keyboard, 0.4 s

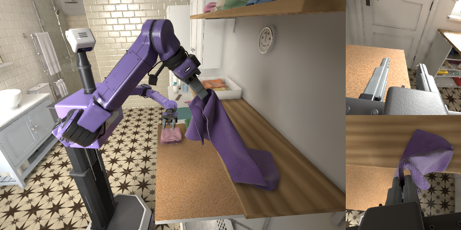R 82 203 520, 58 80 13, 29 -6 -95, 7. L -45 560 888, -8 18 -98, -100 0 8, 46. Base. Camera 1647, -2 47 88, 100 3 0

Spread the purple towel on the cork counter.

R> a28 r4 w29 k3 q8 j1 x1
